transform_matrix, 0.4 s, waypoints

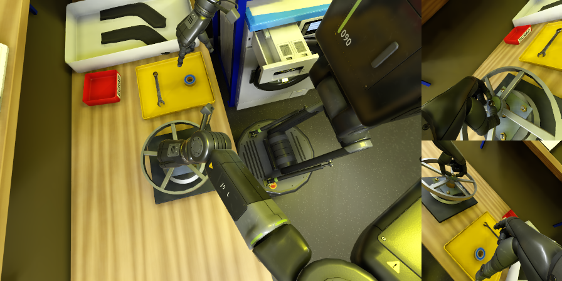R 384 -249 188, 0 0 -100, 97 26 0, 72, tips 15 -12 123, 15 105 124, 6 43 75, -10 40 66, -22 39 60. L 514 48 123, 7 -3 -100, -93 35 -8, 7, tips 18 -31 106, 18 -63 107, 6 -43 74, -10 -40 66, -21 -39 60. Base. Camera 412 222 710, -2 -31 -95, -97 23 -6
right matrix: -0.256 0.967 0.000 0.384 0.967 0.256 0.002 -0.249 0.002 0.001 -1.000 0.188; gripper: 0.072; thumb: 0.015 -0.012 0.123; index: 0.015 0.105 0.124; middle: 0.006 0.043 0.075; ring: -0.010 0.040 0.066; little: -0.022 0.039 0.060
left matrix: -0.350 -0.934 0.071 0.514 -0.937 0.349 -0.026 0.048 0.000 -0.076 -0.997 0.123; gripper: 0.007; thumb: 0.018 -0.031 0.106; index: 0.018 -0.063 0.107; middle: 0.006 -0.043 0.074; ring: -0.010 -0.040 0.066; little: -0.021 -0.039 0.060
base: 0.000 0.000 0.000

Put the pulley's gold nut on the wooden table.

right matrix: -0.255 0.967 0.001 0.384 0.967 0.255 0.002 -0.249 0.001 0.001 -1.000 0.188; index: 0.016 0.106 0.124; middle: 0.006 0.044 0.075
left matrix: -0.368 -0.927 0.070 0.515 -0.930 0.367 -0.026 0.047 -0.002 -0.074 -0.997 0.121; index: 0.017 -0.063 0.108; middle: 0.006 -0.043 0.075; ring: -0.009 -0.040 0.066; little: -0.021 -0.039 0.059
